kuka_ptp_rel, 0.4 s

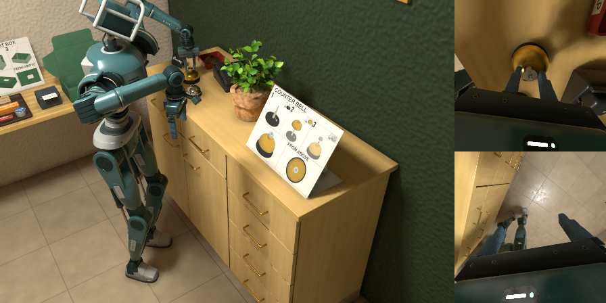R joints 141 62 -122 106 -65 98 -140, 399 -318 281, 0 0 -100, 0 -100 0, 110. L joints 49 125 -77 123 -82 59 112, 194 522 76, 1 0 -100, 91 40 1, 34. Torso joints 497. Base. Camera 877 -1624 1223, -18 77 -61, 98 20 -3

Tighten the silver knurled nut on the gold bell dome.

L: PTP_REL {A1 0.03, A2 0.08, A3 -0.08, A4 0.04, A5 -0.03, A6 -0.17, A7 0.16}
L: GRIP(0.0)
